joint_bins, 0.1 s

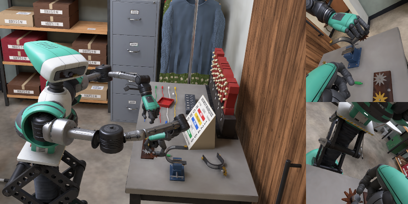R joints 99 22 -92 55 129 -109 -115, 510 -112 110, -6 4 -100, -90 43 7, 8, tips 19 30 106, 18 62 108, 6 45 63, -10 42 56, -22 42 51. L joints 91 60 -74 111 100 -63 -14, 481 124 150, 1 -3 -100, -45 89 -3, 30, tips 16 -16 107, 16 -78 107, 6 -44 75, -10 -40 66, -22 -39 60. Torso joints 235. Base. Camera 438 -1521 1033, 4 91 -42, 100 -2 5

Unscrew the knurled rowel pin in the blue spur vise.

128 128 128 128 128 128 128 37 128 128 128 128 128 128 128 128 130 128 127 130 128 127 130 128 128 128 128 128 128 128 80 128 128 128 128 128 128 128 128 128 128 128 128 128 128 128 128 128 128 128
